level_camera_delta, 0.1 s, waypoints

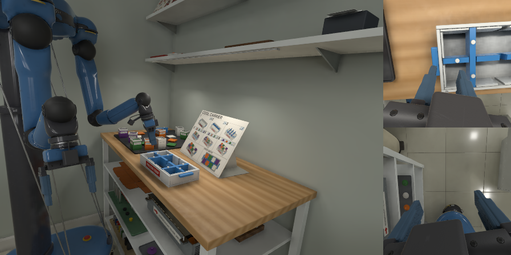R -296 306 516, 22 95 -22, -71 0 -70, 94. L -184 315 1088, 23 97 9, 36 0 -93, 37. Base. Camera 1232, 1 20 98, 100 -6 0

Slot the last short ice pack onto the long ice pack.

R500500500 L487503597501501498495 B500500500
